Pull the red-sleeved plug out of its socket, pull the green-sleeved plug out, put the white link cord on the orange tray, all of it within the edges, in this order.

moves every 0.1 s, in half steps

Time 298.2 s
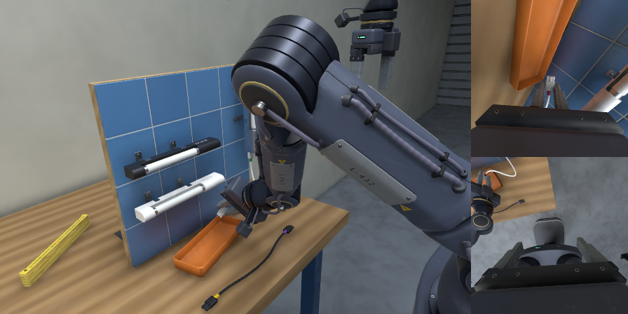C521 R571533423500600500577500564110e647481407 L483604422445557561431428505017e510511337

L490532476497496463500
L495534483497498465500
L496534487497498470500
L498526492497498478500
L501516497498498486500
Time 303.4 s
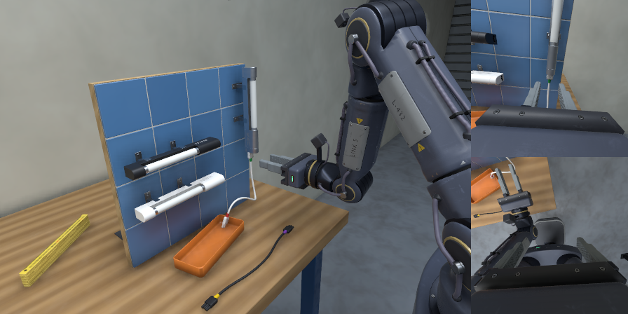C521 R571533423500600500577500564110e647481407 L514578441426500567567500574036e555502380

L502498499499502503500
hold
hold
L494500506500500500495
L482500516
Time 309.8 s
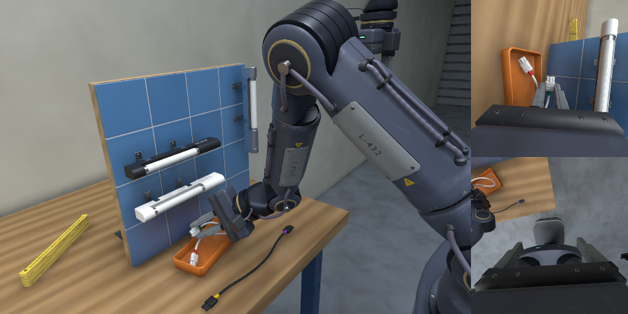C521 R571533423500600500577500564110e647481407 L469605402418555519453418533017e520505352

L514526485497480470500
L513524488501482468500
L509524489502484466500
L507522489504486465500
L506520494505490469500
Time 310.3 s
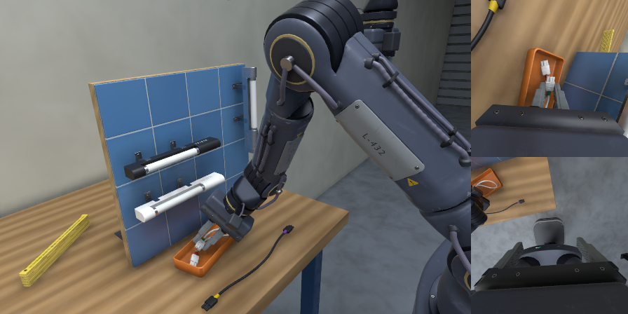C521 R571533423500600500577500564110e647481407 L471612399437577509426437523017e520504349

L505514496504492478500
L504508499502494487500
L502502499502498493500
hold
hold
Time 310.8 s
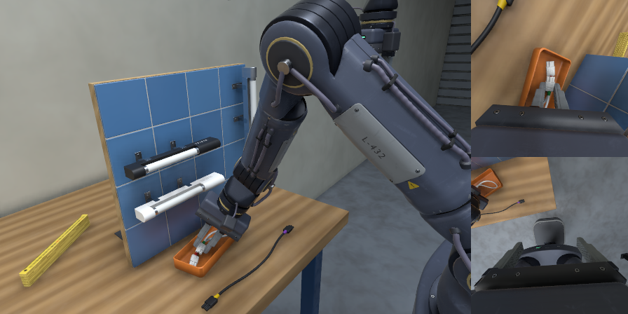C521 R571533423500600500577500564110e647481407 L471614399445583509419444519017e519504347

hold
L503498497500500500510
L503498497500500500509
L502498499
hold
hold
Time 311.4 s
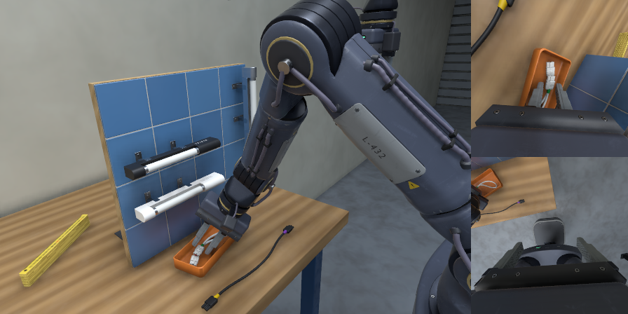C521 R571533423500600500577500564110e647481407 L471614399445583508419444519026e519504347

hold
L504496499
L508488498
L514476498
L522464495
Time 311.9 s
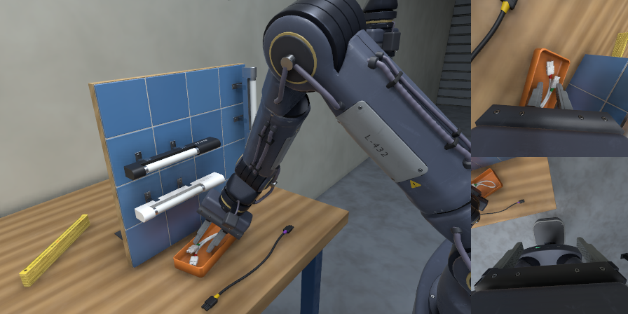C521 R571533423500600500577500564110e647481407 L473612398445583508419444519026e520503345

L533452492
L548446485
L556444478
L558446478
L550454480
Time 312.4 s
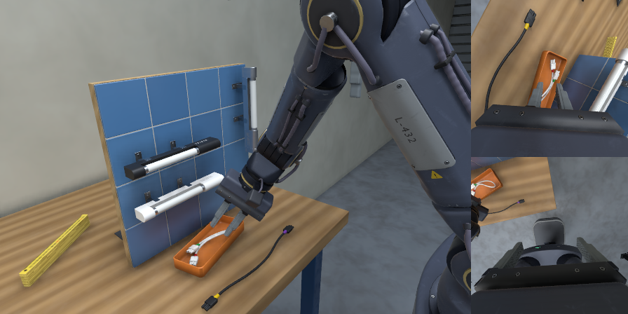C521 R571533423500600500577500564110e647481407 L485598394444583509419444519026e530493336

L535468485
L520482492
hold
hold
hold
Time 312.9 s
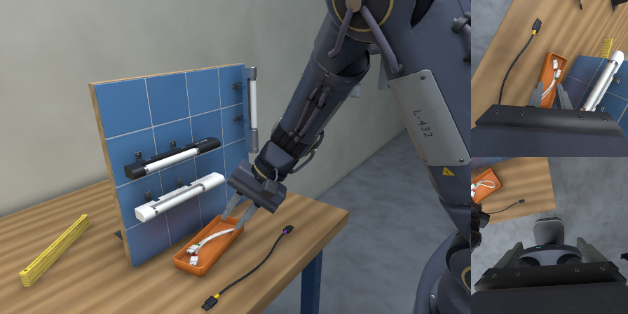C521 R571533423500600500577500564110e647481407 L490593392445583509419444519026e533490332

hold
hold
hold
hold
hold
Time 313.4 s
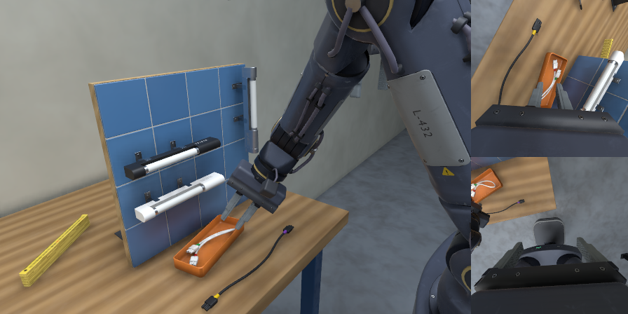C521 R571533423500600500577500564110e647481407 L490593392445583508419444519026e533490332

hold
hold
hold
hold
hold
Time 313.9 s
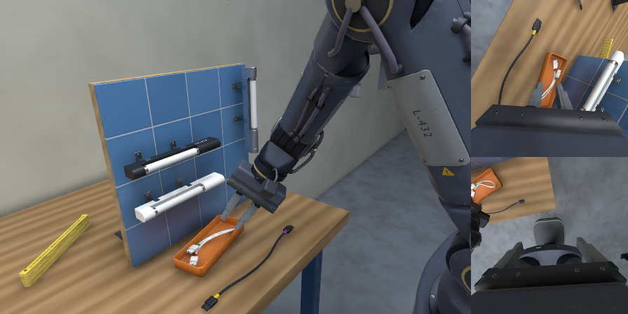C521 R571533423500600500577500564110e647481407 L490593392445583508419444519026e533490332

done
